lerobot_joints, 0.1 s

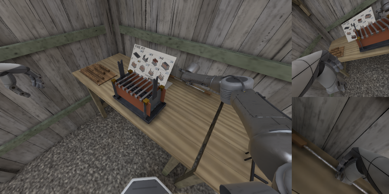R joints 68 41 -87 47 55 -54 84, 845 -438 6, 0 0 -100, 72 -69 0, 3, tips 17 41 134, 24 60 135, 7 60 135, -11 78 132. L joints 69 116 -67 133 93 -45 25, 496 452 300, 0 0 -100, -97 26 0, 40, tips 14 -22 134, 25 -79 135, 6 -78 135, -11 -80 131. Torso joints 760. Base. Camera 134 -3 600, 69 -5 -72, -7 -100 0
{"right_j1.pos": 67.6, "right_j2.pos": 41.2, "right_j3.pos": -87.2, "right_j4.pos": 47.1, "right_j5.pos": 55.3, "right_j6.pos": -53.6, "right_j7.pos": 83.6, "right_grip.pos": 3, "right_thumb_x.pos": 17.0, "right_thumb_y.pos": 40.8, "right_thumb_z.pos": 133.7, "right_index_x.pos": 24.4, "right_index_y.pos": 60.4, "right_index_z.pos": 134.7, "right_middle_x.pos": 6.5, "right_middle_y.pos": 60.0, "right_middle_z.pos": 134.8, "right_ring_x.pos": -10.9, "right_ring_y.pos": 78.5, "right_ring_z.pos": 132.2, "left_j1.pos": 69.2, "left_j2.pos": 116.4, "left_j3.pos": -67.3, "left_j4.pos": 132.8, "left_j5.pos": 92.8, "left_j6.pos": -45.0, "left_j7.pos": 25.3, "left_grip.pos": 39, "left_thumb_x.pos": 13.9, "left_thumb_y.pos": -22.3, "left_thumb_z.pos": 134.0, "left_index_x.pos": 25.1, "left_index_y.pos": -79.0, "left_index_z.pos": 135.2, "left_middle_x.pos": 6.4, "left_middle_y.pos": -78.5, "left_middle_z.pos": 134.9, "left_ring_x.pos": -11.2, "left_ring_y.pos": -79.6, "left_ring_z.pos": 131.1, "t1.pos": 760.3, "forward.pos": 0.0, "left.pos": 0.0, "turn_left.pos": 0.0}

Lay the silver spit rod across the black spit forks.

{"right_j1.pos": 69.4, "right_j2.pos": 45.2, "right_j3.pos": -86.8, "right_j4.pos": 54.0, "right_j5.pos": 54.6, "right_j6.pos": -57.2, "right_j7.pos": 85.5, "right_grip.pos": 0, "right_thumb_x.pos": 19.9, "right_thumb_y.pos": 55.1, "right_thumb_z.pos": 128.7, "right_index_x.pos": 23.4, "right_index_y.pos": 53.5, "right_index_z.pos": 132.2, "right_middle_x.pos": 6.6, "right_middle_y.pos": 55.9, "right_middle_z.pos": 133.1, "right_ring_x.pos": -10.9, "right_ring_y.pos": 78.3, "right_ring_z.pos": 132.0, "left_j1.pos": 69.4, "left_j2.pos": 116.8, "left_j3.pos": -67.2, "left_j4.pos": 132.9, "left_j5.pos": 93.2, "left_j6.pos": -45.0, "left_j7.pos": 25.1, "left_grip.pos": 39, "left_thumb_x.pos": 14.2, "left_thumb_y.pos": -22.5, "left_thumb_z.pos": 133.5, "left_index_x.pos": 24.4, "left_index_y.pos": -79.4, "left_index_z.pos": 135.1, "left_middle_x.pos": 6.4, "left_middle_y.pos": -78.4, "left_middle_z.pos": 135.0, "left_ring_x.pos": -11.2, "left_ring_y.pos": -79.5, "left_ring_z.pos": 131.1, "t1.pos": 759.1, "forward.pos": 0.0, "left.pos": -0.1, "turn_left.pos": 0.0}
